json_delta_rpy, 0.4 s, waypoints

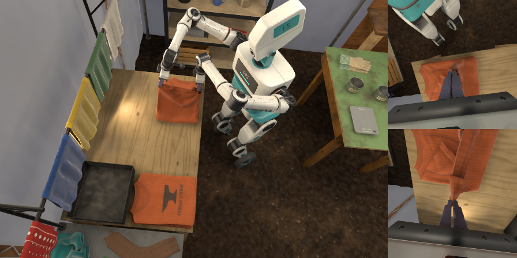R 557 -263 1015, 22 -14 -97, 53 85 0, 7. L 357 -134 1012, 0 -1 -100, 54 84 0, 3. Base. Camera 872 658 2304, -25 -38 -89, -89 45 6

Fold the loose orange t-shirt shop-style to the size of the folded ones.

{"right": {"position": {"x": 15.9, "y": 33.8, "z": 0.0}, "rotation": {"roll": 0.0, "pitch": 0.1, "yaw": 3.2}, "grip": 0.06}, "left": {"position": {"x": 6.9, "y": 21.9, "z": 0.1}, "rotation": {"roll": 0.3, "pitch": 0.3, "yaw": 3.2}, "grip": 0.00}, "base": {"forward": 0.0, "left": 0.0, "turn_left": -3.7}}
